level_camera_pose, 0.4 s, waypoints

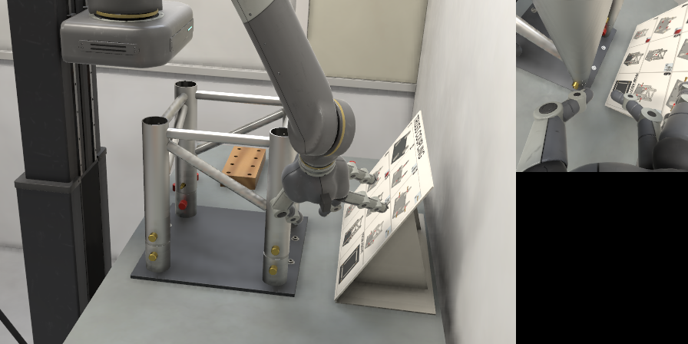R 120 586 1144, 4 81 58, 96 -20 21, 31, tips 0 -28 176, 30 125 157, 0 26 179, -30 125 157. Base. Camera 775, 2 41 91, 100 -4 0
R530646536504581558596480521031t500500500i500500500m500500500r500500500 B500500500

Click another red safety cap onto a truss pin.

R547635563508593536581473552031i500500501r500500501
